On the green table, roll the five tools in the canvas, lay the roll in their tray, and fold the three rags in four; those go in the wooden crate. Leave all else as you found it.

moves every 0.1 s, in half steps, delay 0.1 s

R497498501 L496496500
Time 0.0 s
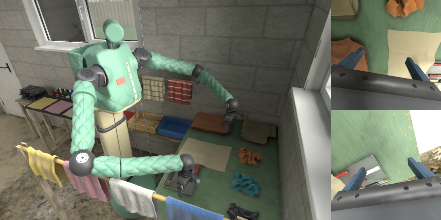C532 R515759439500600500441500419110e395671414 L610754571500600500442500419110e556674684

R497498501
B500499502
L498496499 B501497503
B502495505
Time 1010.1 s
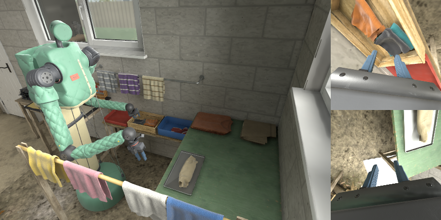C532 R446757498530595488589468467040e313751514 L402813714519585549406530484046e269741702

L506480485519540521500e504508476
L505482489515534520500e504506480
L504484491514530517500e505506483
L503486493512524514500e504506486
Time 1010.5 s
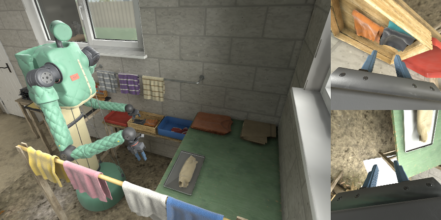C532 R446757498530595488589468467040e313751514 L404809711521581555402516515046e269742697

L502490494509518510500e505506489
L500494496506512507500e505504493
L499496497
hold
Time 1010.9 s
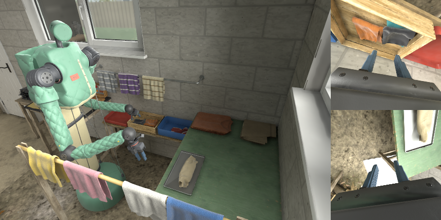C532 R446757498530595488589468467040e313751514 L404807710523579557405505530046e269742695

L499498502500500500500
hold
hold
R500496500 L498498499
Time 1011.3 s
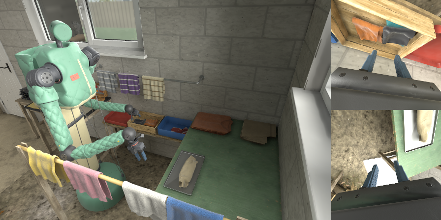C532 R446757498530595488589468467040e313751513 L405807710523579557405505530046e269742695

R502492496497502501500
R506486487493506501500e513490480
R509476478487512501500e518482464
R514466467483518499500e525476452
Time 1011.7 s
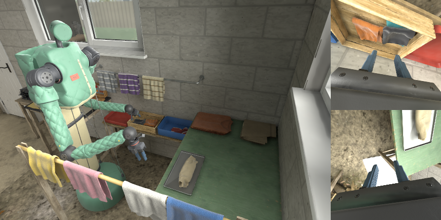C532 R448755495529594482587467464040e315749510 L404807710523579557405505530046e269742695

R517458461478522499500e530470445
R519448450475526498500e536462433
R519440441469530495500e537454424
R516432433466534492500e537448418
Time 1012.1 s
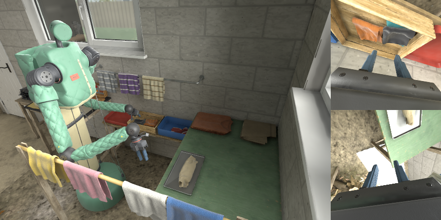C532 R451747487526590465581460457040e320744500 L405807710523579557405505530046e269742695

R515420426462536488500e537438414
R511414420460538483500e536432411
R507408418457540477500e531428413
R501402416457540473500e528422414
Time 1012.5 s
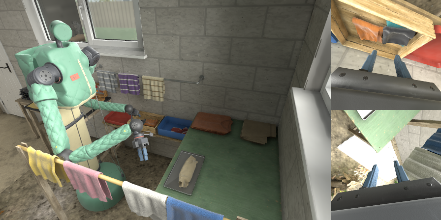C532 R455729468519570432560437452040e328729478 L404807710523579557405505530046e269742695

R497398416456538470500e525418417
R493400421457534468500e520422424
R487400425458532467500e516422428
R483406434460526467500e510426437
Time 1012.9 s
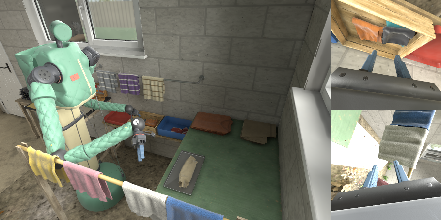C532 R454711454512545412535415461040e331714463 L404807710523579557405505530046e269743695

R500494500500500500500 L499498502
R500498500
hold
hold
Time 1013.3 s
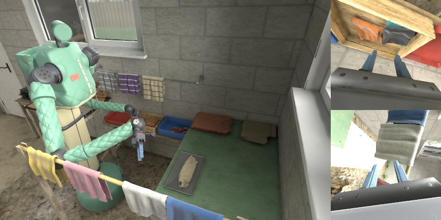C532 R454711453512545412535415461040e331714463 L404807709523579557405505530046e269742695

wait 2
R498496504e504512515
Re503522523
Re504526526
hold
